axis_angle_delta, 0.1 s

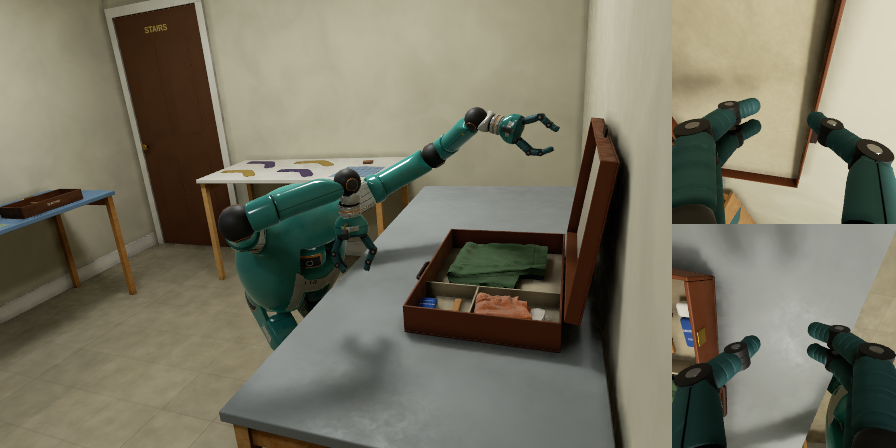R 472 -104 970, 0 0 -100, -76 -66 1, 46, tips 0 -32 146, 12 31 147, -12 31 146. L 687 488 1225, 94 21 -25, 24 10 97, 45, tips 0 32 146, 12 -31 147, -12 -30 147. Base. Camera 1458 -863 1506, -77 55 -31, 61 79 -10

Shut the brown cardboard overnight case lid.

right position: 0.0 0.0 0.0; gripper: 4.6; thumb: 0.0 0.0 0.0; index: 0.0 0.0 0.0; middle: 0.0 0.1 0.0
left position: 0.9 4.2 2.6; rotation: 0.30 -0.81 -0.50 7.0; thumb: 0.0 0.0 0.0; index: 0.0 0.0 0.0; middle: 0.0 0.0 0.0
base: 0.0 0.0 0.0
